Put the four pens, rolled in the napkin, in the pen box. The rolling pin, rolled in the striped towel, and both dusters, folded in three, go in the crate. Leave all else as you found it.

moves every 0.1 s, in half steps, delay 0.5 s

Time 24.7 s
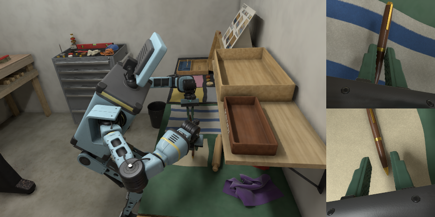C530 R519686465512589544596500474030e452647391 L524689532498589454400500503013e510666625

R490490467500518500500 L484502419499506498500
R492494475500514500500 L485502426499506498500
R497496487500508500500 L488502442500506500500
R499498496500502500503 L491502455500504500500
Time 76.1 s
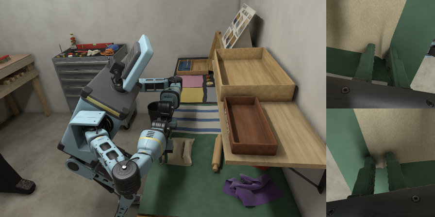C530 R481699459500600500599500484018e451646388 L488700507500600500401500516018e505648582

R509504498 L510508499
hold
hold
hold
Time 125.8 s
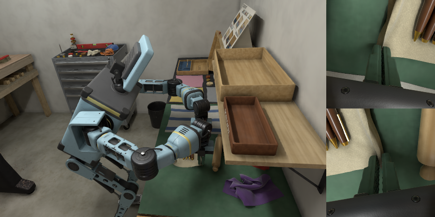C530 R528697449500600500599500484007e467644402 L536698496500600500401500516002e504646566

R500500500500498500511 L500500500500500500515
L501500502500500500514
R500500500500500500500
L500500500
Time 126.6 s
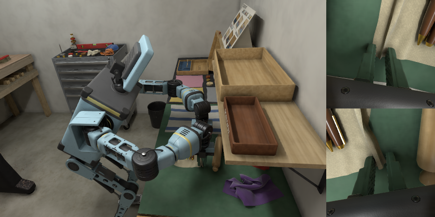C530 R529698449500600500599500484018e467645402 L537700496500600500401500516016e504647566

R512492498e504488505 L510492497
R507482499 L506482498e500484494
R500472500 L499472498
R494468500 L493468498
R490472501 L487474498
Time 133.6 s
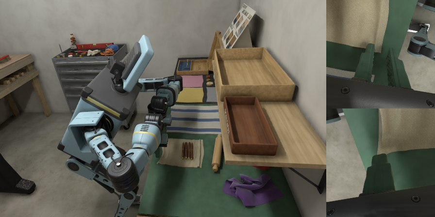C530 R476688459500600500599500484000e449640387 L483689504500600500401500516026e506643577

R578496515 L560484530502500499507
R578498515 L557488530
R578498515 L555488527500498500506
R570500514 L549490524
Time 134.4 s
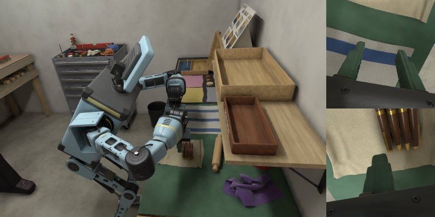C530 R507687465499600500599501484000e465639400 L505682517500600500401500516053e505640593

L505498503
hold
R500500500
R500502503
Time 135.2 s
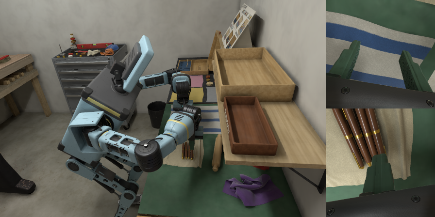C530 R519687467500600500599500484000e471638407 L514681522500600500401500516060e504640596

R469524532
R477522525
R486520514
R494516508
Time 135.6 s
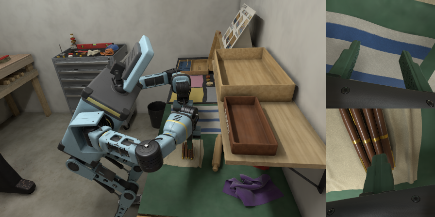C530 R514689472500600500599500484000e471640408 L514681522500600500401500516060e504639596

R497512503
R498508501
R500504500
hold
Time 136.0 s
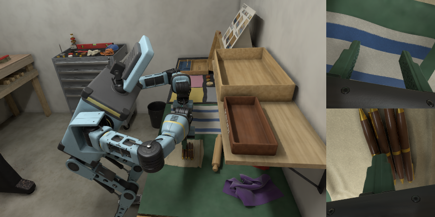C530 R509694477500600500599500484000e473642409 L514681522500600500401500516060e504639596

R498500501
R496500501
R490500501
R486502502
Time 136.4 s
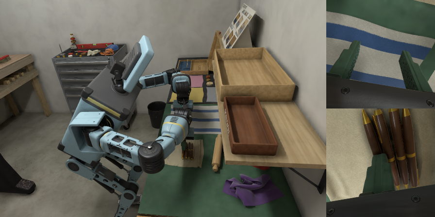C530 R509696478500600500599500484000e473643409 L514681522500600500401500516060e504639596

R483502501
R481502503e497494497
R483502504
R484502503
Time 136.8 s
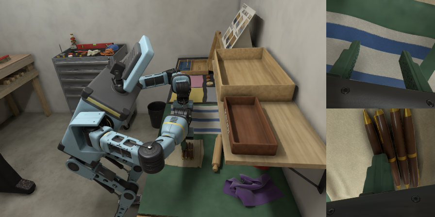C530 R508696478500600500599500484000e473643409 L514681522500600500401500516060e504639596

R488502502
R493500501500500500514
R497492500500500500513
R502482499500500500517
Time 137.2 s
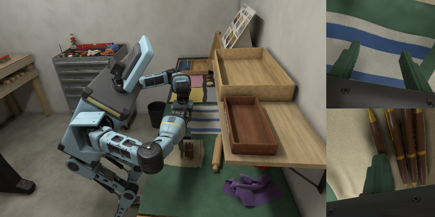C530 R504696479500600500599500484000e472643408 L514681522500600500401500516060e504640596

R503476497
R503478497
R503486497
hold
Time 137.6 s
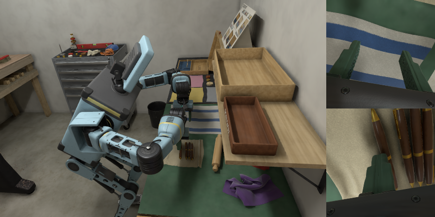C530 R503696479500600500599500484013e472642408 L514681522500600500401500516060e504640596

hold
hold
hold
hold
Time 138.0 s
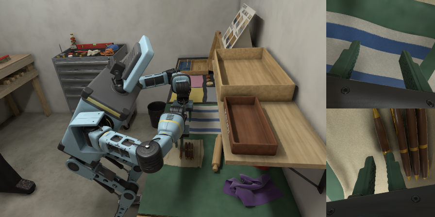C530 R503691478500600500599500484017e471640408 L514681522500600500401500516060e504639596

R506506500500498500500
R511512501500496500500
R511516501500494500500
R507516502
R504520502500498500500
R501522502
R500518500
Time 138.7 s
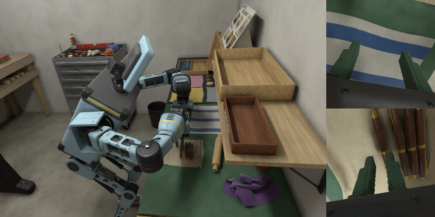C530 R504692478500600500599500486017e472641408 L514681522500600500401500516060e504639596

R500514500
R500508500
R501504502
hold
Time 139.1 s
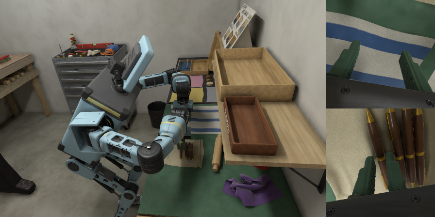C530 R505697479500600500599500488017e472643409 L514681522500600500401500516060e504640596

R500500500
R499500498500500500496
hold
R500500500
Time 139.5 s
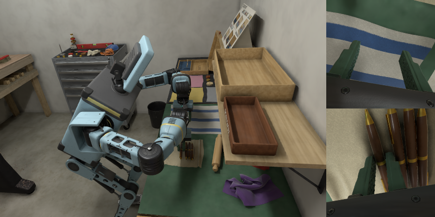C530 R506698479500600500599500488017e472644409 L514681522500600500401500516060e504639596

hold
hold
hold
R500500500500500500496
hold
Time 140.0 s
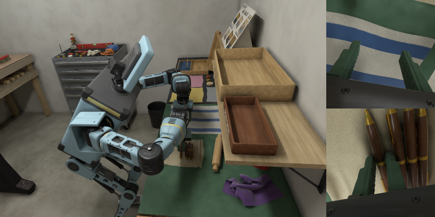C530 R505699479500600500599500488017e472645409 L514681522500600500401500516060e504639596

R500500500500500500496
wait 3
R500488500
R501478502
R503474500
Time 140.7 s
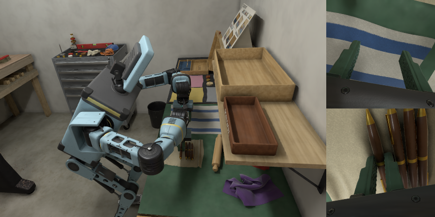C530 R505699479500600500599500488014e472645409 L514681522500600500401500516060e504639596

R504478499e500484500
R512484498e500486500
R523492496500502500500e503492503
R536496493500504500500
R545498491500504500500
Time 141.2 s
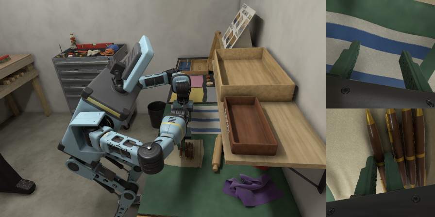C530 R506695479500600500599500488014e472643409 L514681522500600500401500516060e504639596

R543496492
R532500494500502500500
R520502496
R510506497
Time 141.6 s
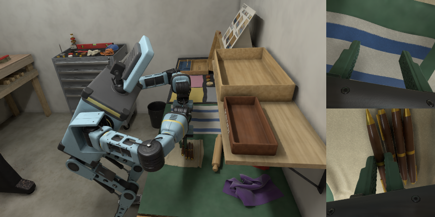C530 R510693478500600500599500486014e473641410 L514681522500600500401500516060e504640596

R504510499
R503512500
R503512500
R503510500500500500515
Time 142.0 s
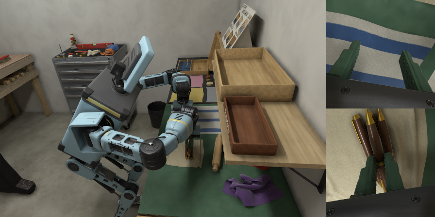C530 R518692477500600500599500485014e475641412 L514681522500600500401500516060e504640596

R500504500500500500506
hold
hold
hold
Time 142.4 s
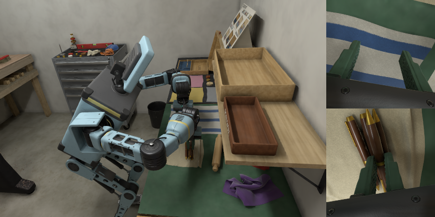C530 R518695476500600500599500485014e475643412 L514681522500600500401500516060e504640596

hold
hold
hold
R502488499 L506504492500500500495
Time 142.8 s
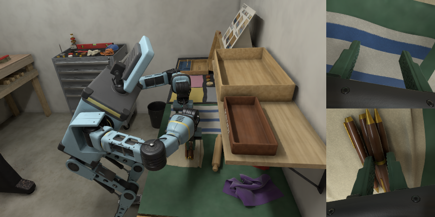C530 R518695476500600500599500485020e475643412 L514681522500600500401500516060e504640596

R500474497 L514510483500500500490
R500470494 L519514476
R499476493 L522514473500500500495
R502486487 L525516468
R504496480e491492489 L530520467500500500496e503500466
R507504471 L530522464
R509506461 L531520463499500498495
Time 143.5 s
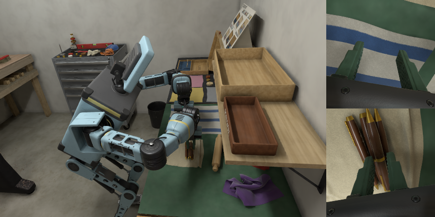C530 R518692476500600500599500485020e475641412 L516682519500600500401500516050e505641593

R509508453 L531520463
R513506447 L533520461500500500495
R513508447 L530520464
R513508447 L528518465500500500495
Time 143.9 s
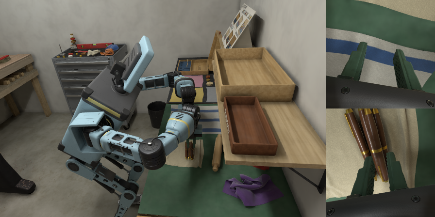C530 R519689473500600500599500485020e473640410 L522686513500600500401500516041e506641585

R513508450 L525516471
R511508454e486500483 L520514475499500498495
R510506462e490498488 L517510480
R507504471e492500491 L514508486
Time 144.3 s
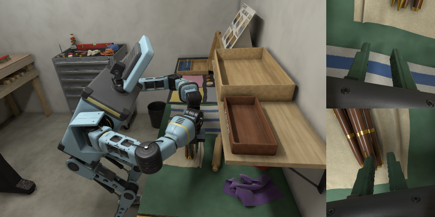C530 R521691462500600500599500485020e469641405 L528690505499600500401499516031e506643576

R504502483e496502495
Re500500500
hold
L500500500
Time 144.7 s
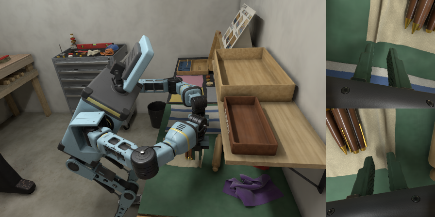C530 R524693452500600500599500485020e466642401 L533694499499600500401499516021e505645569

R498504501
R499510498 L499508498
R499516498 L499516498
R500518497 L499520498
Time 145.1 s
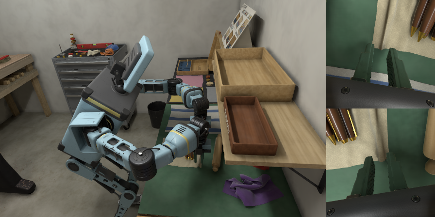C530 R525693449500600500599500485020e465642400 L535694497500600500401500516021e505645568

R500518497 L497518500
L497512500
R499504498
hold
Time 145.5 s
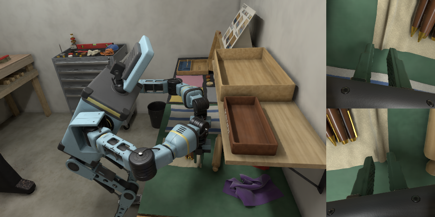C530 R525694449500600500599500485020e465643400 L535696497500600500401500516021e505646568

hold
R500506500 L500504500
R500510500 L500510500
R500512500 L500512500
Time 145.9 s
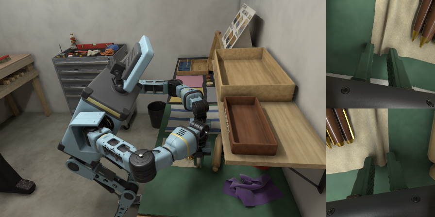C530 R525697449500600500599500485020e465644400 L534699497500600500401500516021e505647568

R500510500 L502510499
hold
L500504500
R500504500500500500497 L500504500500500500497
R498504501500500500496
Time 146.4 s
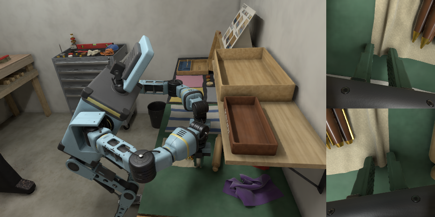C530 R525699448500600500599500485020e465645400 L534700497500600500401500516021e505648568

L498504501500500500497
hold
R497504500500500500497 L500504500500500500497
L498504501
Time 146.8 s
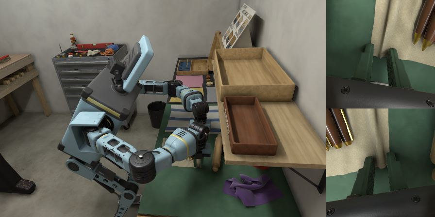C530 R525699448500600500599500485020e465645399 L534701497500600500401500516019e505648568

R496504501501500502494 L496504501500500500494
R491504502501500502494 L493504501501500502494
R490504501 L491504502
R493504501
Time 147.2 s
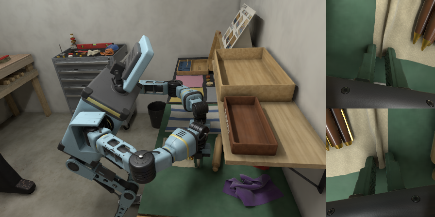C530 R525699449500600500599500485013e465645399 L534701497500600499401500516012e505648568

hold
L498504501500500500490
hold
hold
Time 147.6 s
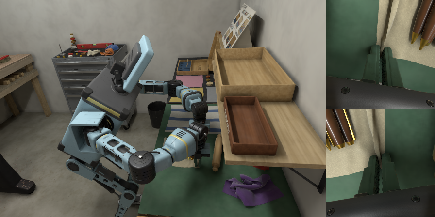C530 R523699449500600500599500484007e464645399 L533701497500600500401500516006e505648568

R497496500 L498496501
R496488501 L496486501
R496480501 L494476502e501480504
R496478501 L491474502
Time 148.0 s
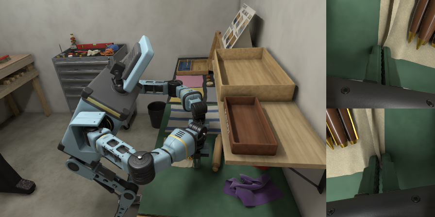C530 R523699449500600500599500484007e464645398 L532701497500600500401500516002e505648569

R492480499 L487478503
R487482500 L484482503
R486482502 L484482503
R484484503 L483484504
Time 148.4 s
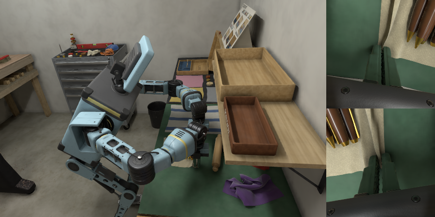C530 R522698449500600500599500484007e463644398 L532699497500600500401500516002e505647569

R484486503 L483486504
R484486503e492484494 L484486503
R486484502e493484495 L486486502
R486484502 L487486503
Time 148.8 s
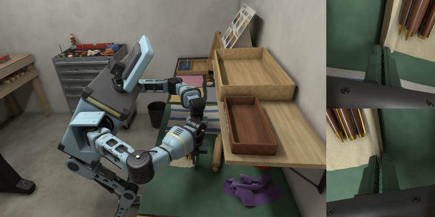C530 R520693449500600500599500484007e462643397 L529694498500600500401500516002e505644571

R484486503 L485488505
R486486502 L487488503
R487486503 L486488502
R487488503 L486488502
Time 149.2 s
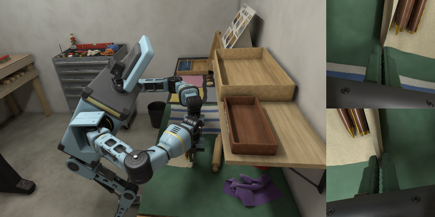C530 R517690450500600500599500484007e461640396 L525691499500600500401500516002e505643572

R488490502498500501500 L488490502
R490490501 L491492502
R493492501 L494494502
R496496501 L496496501
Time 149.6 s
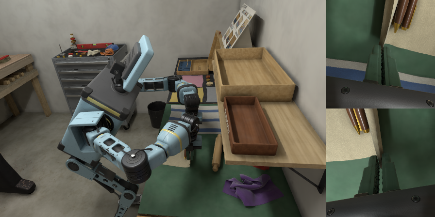C530 R514687450500600500599500484007e459639395 L523688499500600500401500516002e505642573

R497498500
L500498500502500499500
hold
hold
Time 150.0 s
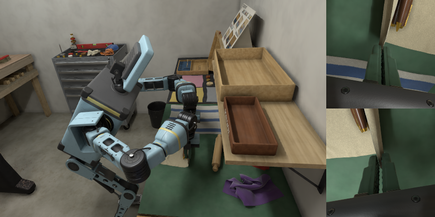C530 R511685450500600500599500484007e459638394 L520686499500600500401500516002e505641574

hold
R496502501 L496502501
R491504502 L488504502
R486504502 L484506503
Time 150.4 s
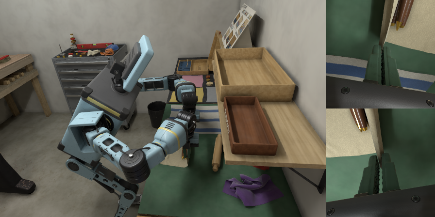C530 R511684450500600500599500484007e459638394 L520685499500600500401500516002e505641574

R484506503 L484506503
R484508503 L484508503
R484508503 L484508503
R484510503 L484512503
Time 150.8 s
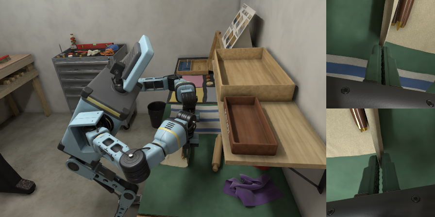C530 R510684451500600500599500484007e458638394 L519686500500600500401500516002e505641574

R484514503 L484514503
R484518503 L484516503
R486518502 L487516503
R488514502 L488516502
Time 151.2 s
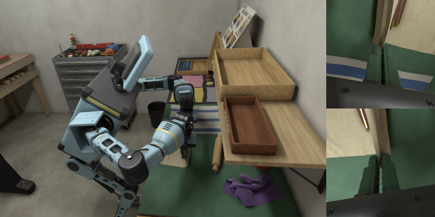C530 R507686451500600500599500484007e457639393 L516687500500600500401500516002e505642575

R491512502 L493512501
L496508501
hold
hold
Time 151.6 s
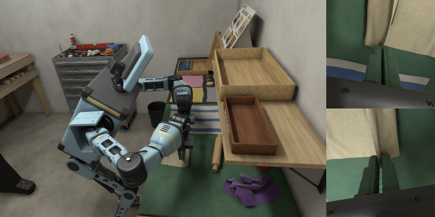C530 R504689452500600500599500484007e456641391 L512690501500600500401500516002e506644576

hold
hold
hold
hold
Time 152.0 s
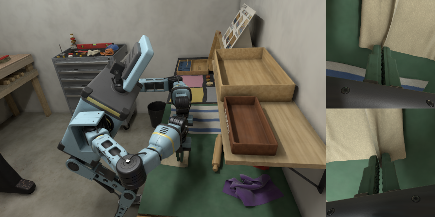C530 R502691452500600500599500484007e455641391 L511692501500600500401500516002e506645577

R497506500 L497506500
R493514501 L494514502
R490520501 L491520502
R490522501 L490522503
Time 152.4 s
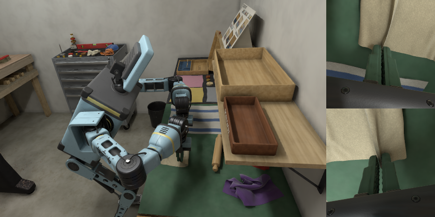C530 R502691452500600500599500484007e455641391 L511692501500600500401500516002e506645577

R493520501 L491520502e501504504
R493516501e497500497 L493516501
L496508501
hold
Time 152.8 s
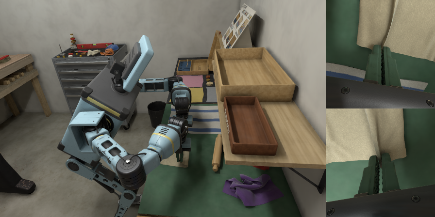C530 R501693452500600500599500484007e455643391 L510694501500600500401500516002e506647577

R500500500
hold
R500502500500500500509 L500502500500500500515
L500502500500500500513
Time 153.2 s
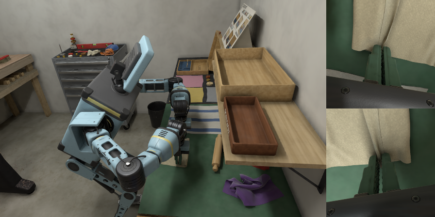C530 R500697452500600500599500484007e454643390 L508698501500600500401500516002e506648578

R500500500
hold
hold
hold
